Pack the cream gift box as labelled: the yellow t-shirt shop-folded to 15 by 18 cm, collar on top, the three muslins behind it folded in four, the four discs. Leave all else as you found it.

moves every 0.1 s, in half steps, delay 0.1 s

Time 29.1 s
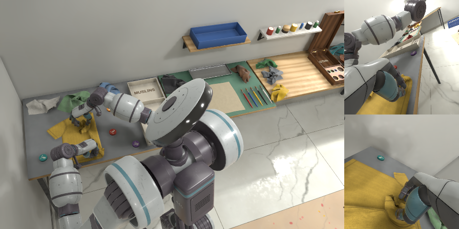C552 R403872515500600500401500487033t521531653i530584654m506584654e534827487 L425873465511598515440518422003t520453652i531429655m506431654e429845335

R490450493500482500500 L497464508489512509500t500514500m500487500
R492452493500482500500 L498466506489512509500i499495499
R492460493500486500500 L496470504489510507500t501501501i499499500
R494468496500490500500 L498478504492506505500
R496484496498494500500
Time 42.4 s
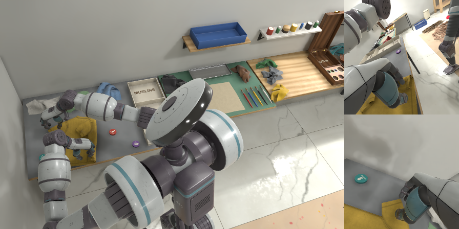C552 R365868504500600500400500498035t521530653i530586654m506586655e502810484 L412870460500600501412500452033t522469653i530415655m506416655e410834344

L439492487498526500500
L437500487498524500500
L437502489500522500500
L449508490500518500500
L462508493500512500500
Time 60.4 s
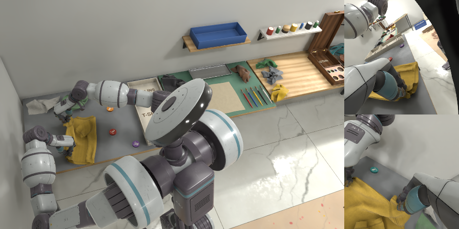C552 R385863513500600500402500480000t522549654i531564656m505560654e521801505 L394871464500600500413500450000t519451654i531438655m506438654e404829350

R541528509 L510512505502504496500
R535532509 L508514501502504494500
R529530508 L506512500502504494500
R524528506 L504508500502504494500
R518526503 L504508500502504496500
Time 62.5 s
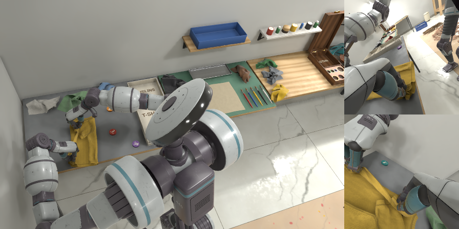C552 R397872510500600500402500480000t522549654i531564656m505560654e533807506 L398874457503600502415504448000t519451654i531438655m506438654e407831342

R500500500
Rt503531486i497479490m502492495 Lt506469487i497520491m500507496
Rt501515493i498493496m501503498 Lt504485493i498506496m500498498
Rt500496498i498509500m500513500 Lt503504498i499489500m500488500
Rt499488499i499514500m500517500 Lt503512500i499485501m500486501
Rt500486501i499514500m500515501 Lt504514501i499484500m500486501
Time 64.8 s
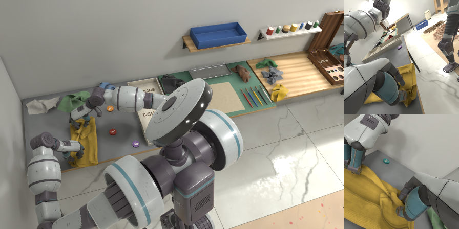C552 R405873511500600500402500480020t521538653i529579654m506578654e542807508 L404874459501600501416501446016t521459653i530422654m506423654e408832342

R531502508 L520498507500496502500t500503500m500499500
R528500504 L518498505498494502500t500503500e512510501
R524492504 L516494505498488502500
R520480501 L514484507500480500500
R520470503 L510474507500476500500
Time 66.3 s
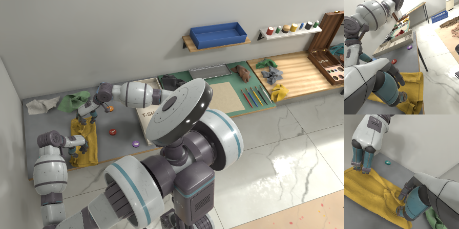C552 R411865512500600500402500480016t522540653i529577654m506576654e549805512 L407866461501600502430502429025t521464653i530419654m506419654e412835340

R439506487t500501500i501500500m500501500 L465506485506502494500i500493500
R431506485t500505499i500498500m500499500 L461506485506502494500
R431506487t500501500i500499500 L463508485507502492500
R433506487t500502500m500499500e433492481 L463506487507502492500
R435506487t500506498i500496498m500498499e435490481 L463506487507502492500
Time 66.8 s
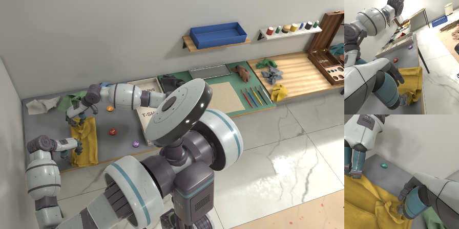C552 R396867509500600500402500480011t522543653i530575654m506575654e532804507 L399868458507600506429509431036t521470653i530414654m506414655e411833337

R447504488t500499500i500499500m500499500 L471506488506502494500
R461502491i500501501 L479504490504502496500
R480500497 L488502495
hold
hold
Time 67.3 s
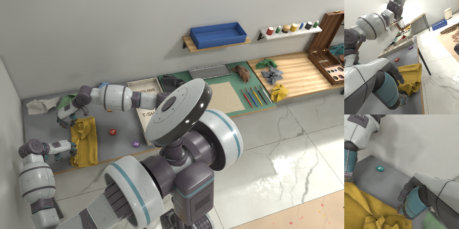C552 R387867507500600500402500480011t522543653i530575655m506574654e523803504 L394868457510599510428514432036t521470653i530414654m506414655e410833336

R500500500
hold
R498502500 L498500498498498502500t500495500i500503500m500504500
L492500497496496504500t500492500i500507500m500507500
R498504502 L486502497493492508500t500494500i500509500m500510500
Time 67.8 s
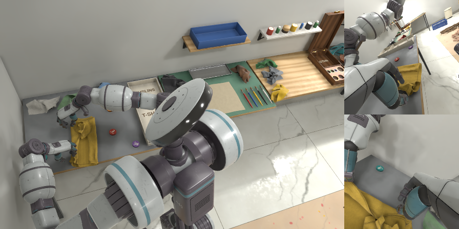C552 R387867507500600500402500480011t521542653i530575655m506574654e523803504 L394868456509599508429512431028t521466653i530417655m506417655e410833335

R496506502 L480502499489488509500t500495500i500505500m500505500
R496510502 L480504499485486513500t500496500i500505500m500505500
R496512502 L480506499485486513500t500496500i500504500
R498512502 L486508499485486513500t500498499i500502499m500502499
R498512500 L490510499485486513500t501492498i500506499m500504499
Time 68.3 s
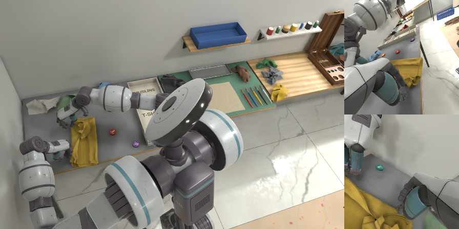C552 R386870508500600500402500480011t522542653i530575655m506574654e522804503 L388870455499600497437497423014t521459653i530425654m506425654e407831336

R500514500 L494514500489490511500t500499500i500501500m500501500
R500518502 L496524500493494508500t500496499i500503499m500501499
R502520502 L498530498t499503501i500498500m500498500
R502516502 L498528500500500500500i500498501
R508510503 L504518500502504498500m500499501
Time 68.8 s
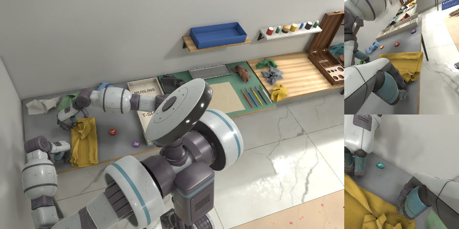C552 R386874508500600500402500480011t522542653i530575655m506574654e522806502 L387875455494599491441489420011t521457653i530427654m506426654e407831336

R518506505 L518508503504508498500e512510503
R531504508 L532500504504510498500
R539502511 L542496505504512496500
R543500511 L542494505504512496500
R539500509 L536494505504510496500
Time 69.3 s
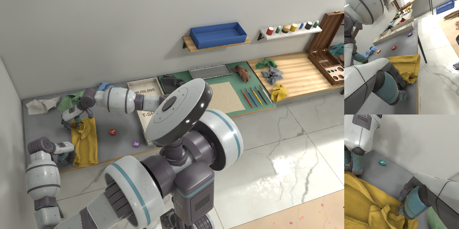C552 R395875510500600500402500480011t522542653i530575655m506574654e529807504 L396876456495600496433494426012t521458653i530426655m506426654e410833336

R537500509 L530494504504510494500
R535500509 L528494502504510494500
R539502511e539496515 L528494502504510494500
R539500509 L530496502504508494500
R541500511 L534498504504506496500
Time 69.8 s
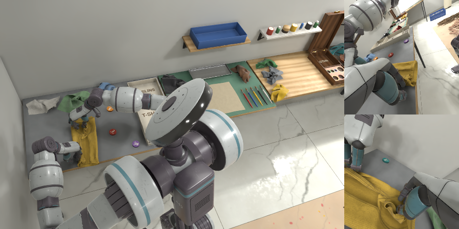C552 R403875513500600501402500480011t522542653i530575655m506574654e539807508 L402874457499600499428499431012t521458653i530426655m506426654e411834336

R542500507 L536502505500504498500
R541500509 L538502505500504500500
R541496511 L540498507500504500500
R539498509 L538500505500504500500
R532500506 L530500504
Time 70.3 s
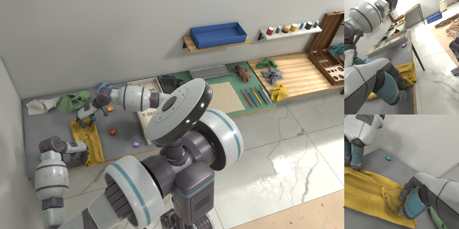C552 R414874515500600500402500480011t522542653i530575655m506574654e550808510 L412874458500600500425500433012t521458653i530426655m506426654e414836337

R520498503 L520500501
hold
hold
hold
hold
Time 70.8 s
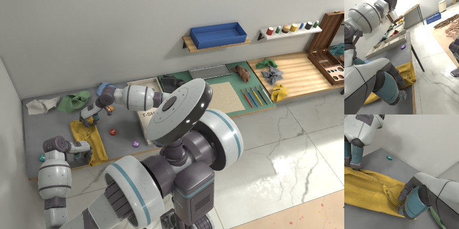C552 R416874515500600500402500480011t522542653i530575655m506574654e552808510 L414874458500600500425500434012t521458653i530426655m506426654e415836337

R502484502500508500500t500497500i500501499m500502500 L496480500500494500500t500502500i500498500m500498500
R504466504500516500500t500494500i500505499m500506500 L490458501500486500500t500505500i500495500m500495500
R508450507500524500500t500491500i500508500m500509500 L482442505500476500500t500508500i500492500m500492500e498498496
R508452507500530500500t500490500i500510500m500510500 L475444512500468500500t500510500i500490500m500490500
R509462511500536500500 L466454530500464500500
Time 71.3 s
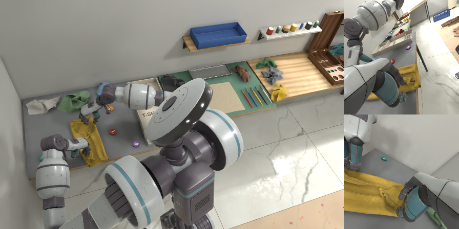C552 R417866516500600500400500495028t521534653i530582654m506583654e556806512 L411865459500600500436500423028t521466653i530418655m506418654e414836336

R509470513500538500500i500504500e518500503 L456464547500462500500
R509480515498536500500 L451474567500464500500
R507482515500536500500 L448480580500464500500
R505488514500536500500 L447484590500464502500
R503490512500536500500 L453490591500464502500e508504581
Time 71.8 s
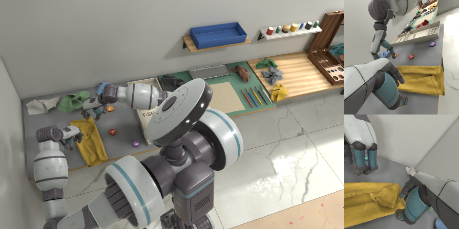C552 R419860520500600500404500527036t521530653i530586654m506586654e559808511 L399858476501600499463500407036t521470653i530414655m506414654e413836350

R501496512498536500500 L460494587502466502500
R497498510498536502500 L466498584502470498500
R495500510498536502500 L470504582500474498500
R493502510496534504500 L472508582500476496500
R493504512496534504500 L474512582500476496500
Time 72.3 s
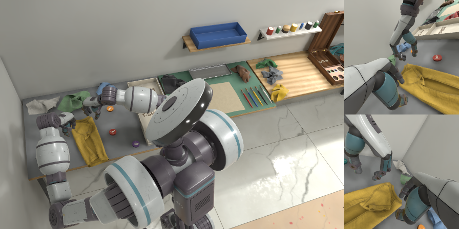C552 R418860523497600497419500558036t521530653i530586654m506586654e557813507 L389858499505600499490500400036t521470653i530414655m506414654e415835370

R493506510496534504500e483516485 L478516581500478496500
R492506505498528502500 L485516569500482498500
R494506506498522502500 L490514551500486498500
L494508528502492500500
R500500500500504500500
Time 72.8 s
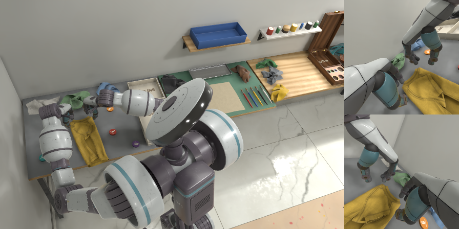C552 R417861524495600495431500573036t521530653i530586654m506586654e553816504 L386861512508600500503500400036t521470653i530414655m506414654e417833383

R500498500
hold
hold
R494514506 L501514508
R489526509 L505526518500498500500
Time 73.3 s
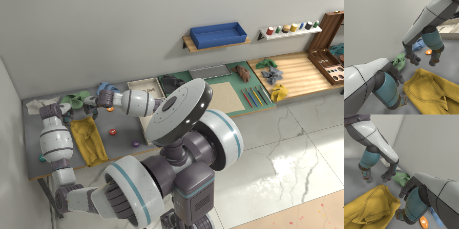C552 R416861524495600495431500573036t521530653i530586654m506586654e553816504 L386861513507600500502500400036t521470653i530414655m506414654e418833383

R483544513498500500500 L508540529500496498500
R479550516 L508544533500496498500
R481548515498500502500 L508544529500496498500
R487542509 L505540518
R494532506 L503532510
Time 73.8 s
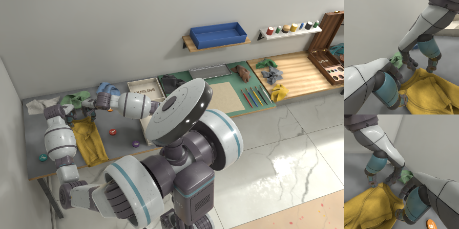C552 R412873528495600494431501572036t521530653i530586654m506586654e549819501 L388872519509600500505500400036t521470653i530414655m506414654e421834388

R498528500e500506496 L502526502
R500522500e502504498 L500520500
R500520500e502504496 L498518498
R498512500500500502500e500504496 L500512500
L500508500
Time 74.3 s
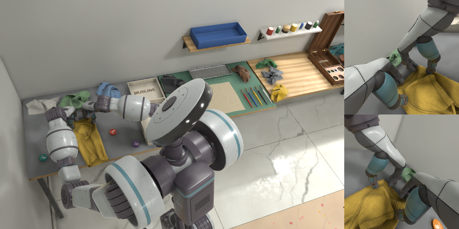C552 R412878528494600494431500572036t521530653i530586654m506586654e548820500 L388877520508600500505500400036t521470653i530414655m506414654e422835388

hold
hold
R500502500
Lt501501500
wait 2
Rt500499501 Lt501501501
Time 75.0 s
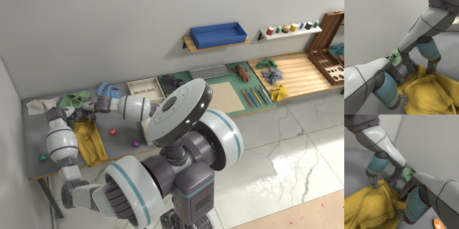C552 R412878528494600494431500572035t521530654i530586654m506586654e549820500 L388877520508600500505500400036t521470653i530414655m506414654e422835389

R500502500
hold
R500504500
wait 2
Rt500502500m500499500 L500504498t500498500i500502500m500501500
R500502496t500506500i500497501m500496501 L502504496t500494500i500505500m500505500
R502502496m500496500 L502504494i500505500
R502504496t500506500i500495500m500495500 L502504494t500495500i500506500m500505500
R502504496t500505500i500493500m500494500 Lt501495500i500506500m500505500
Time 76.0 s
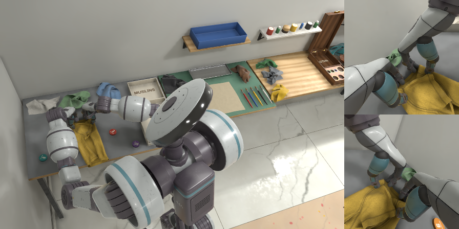C552 R412878527494600494431500572026t521536654i530583655m506582654e549821499 L389877519508600500505500400025t521465653i530420655m506419654e422835388

R502504496t500505500i500493500 L502504496t501495500i500506500m500505500
R502504496t500505500i500494500m500495500 L502504494t501495500i500506500m500505500
R502502496t501505500i500493500m500494500 L502504494t500495500i500506500m500505500
R502504496t501506500i500493500m500494500 L502504494t500495500i500506500m500505500
R502504496t501506500i500493500m500494500 L502504496t500495500i500507500m500505500
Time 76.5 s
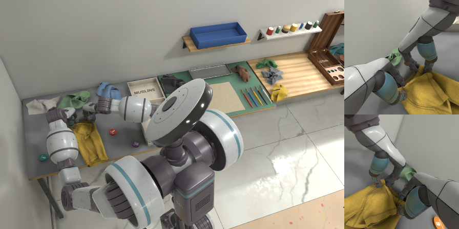C552 R413878525493600494431500572008t521544654i530571655m506572655e550821499 L389877517508600500506500400009t521457654i530430655m506427655e423836386

Rt500506499i500493499m500494499 L502504494t500494500i500507500m500505500
R502504496t500506499i500492499m500494499 Lt500494500i500507500m500506500
Rt500506499i500493499m500494499 L502504496t500493500i500507499m500506500
Ri500493499m500495500 Lt500493499m500506499
Rt500501500i500497499m500494500 Lt500497499m500507499
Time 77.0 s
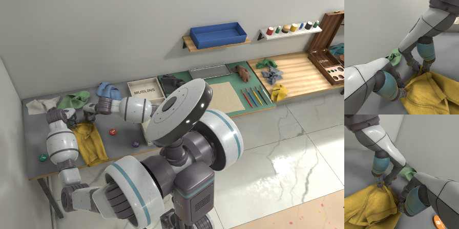C552 R413878525493600494431500572000t521547654i530566656m506567655e550821499 L390876517508600501506500400000t521454655i530434656m506433656e423836385

R500504500t500501499m500494499 Lt501489497i499508497m500503498
Rt501515495i499489496m500495497 Lt502477492i499516494m501506496
Rt503529490i499483493m501492495 Lt504466486i498523490m501509494
Rt504538485i498477490m501490494 Lt505464484i498526488m501511494
Li497525489
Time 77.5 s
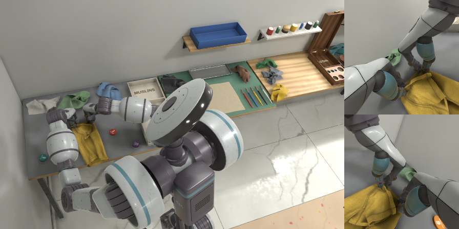C552 R413878525493600494431500572000t521546654i531562655m506562654e550821499 L390877517508600501505500400000t520451654i531436655m506435654e423836385

Ri497478490 Lm501510495
hold
R500502500 L498502500
R502494500 L498496498t506465485
R502486500 L500486498
R502474498 L500476496
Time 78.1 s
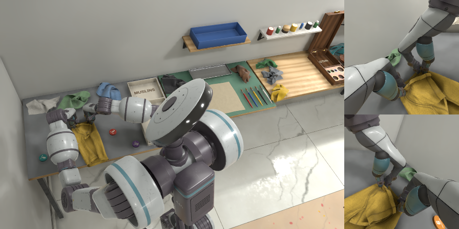C552 R413877524493600494431500572000t520547654i530563655m506563654e551821499 L390876516508600500505500400000t519451654i530436655m506435654e423836385

R502468496t505535485 L500468496
R502464496 L500466494
R502470496 L502470496
R502476498 L502476496i498525489
R502486498 L500486498
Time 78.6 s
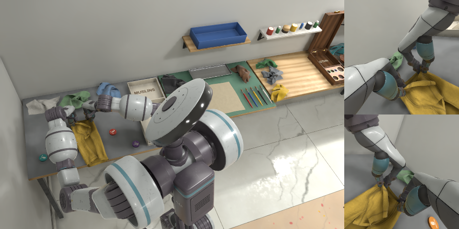C552 R414870523493600494431500572000t520547654i530563655m506563654e551820501 L390868515508600501505500400000t519451654i530436655m506435654e421835384

hold
hold
hold
L500500500
hold
hold
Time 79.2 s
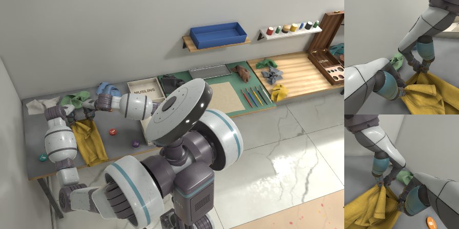C552 R414868523493600494431500572000t520547654i530563655m506563654e551819501 L390867515508600501505500400000t519451654i531437655m506435654e421835384

hold
hold
hold
hold
hold
R500500500
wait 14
R502490494502500500500e504494506 L502490494502498500500
R507480488 L505480488
R509466481504500502500 L510466479504500502500
R514460473506500502500 L514458473506500502500
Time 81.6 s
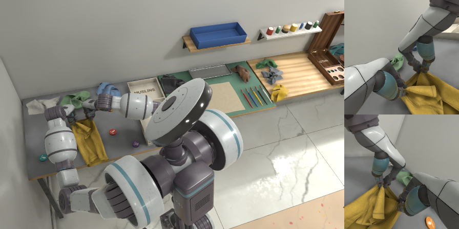C552 R415865522493600495431498572000t520547654i530563655m506563654e553819502 L391863513508600502506502400000t519451654i531437655m506435654e421836382

R517460465508500503500 L516460467506500502500e507514464
R519464463506500500500 L517466463506500502500e509516463
R519468459506500502500 L517468459506500502500
R519470457508500503500 L519472457506500502500
R521476453508500503500 L523476456508500503500
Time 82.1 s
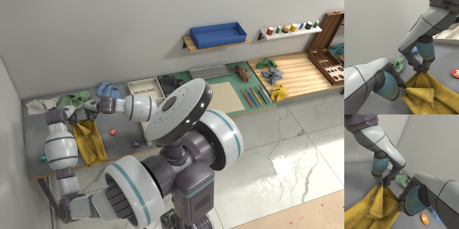C552 R420855511490599503431491572000t520547654i530563655m506563654e557820501 L396854503505599509506509401000t519451654i531437655m506435654e422840372

R523482454506500500500e516506497 L524482452508502503500
R526490452506500500500e518508495 L524492450506500502500
R524496450508500503500e517510491 L524496452506500502500
R524502450508500503500 L526502452506500502500
R526504450506500502500 L524502450508500503500
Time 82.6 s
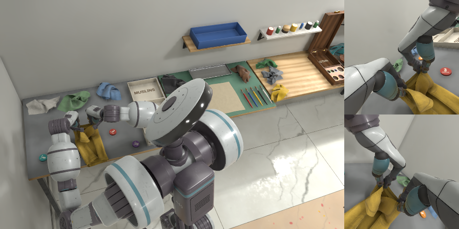C552 R425853500488599508431485571000t520547654i530563655m506563654e562823499 L401852492502599515506514401000t519451654i531437655m506435654e426844357

R526504450506500502500 L524504450508500501500
R526506452508500503500 L526506452506500500500
R524512452508500501500e515516485 L526512452506500502500
R523518454508502501500e515516485 L523518454506500502500
R523526456506502502500 L523528454506500502500
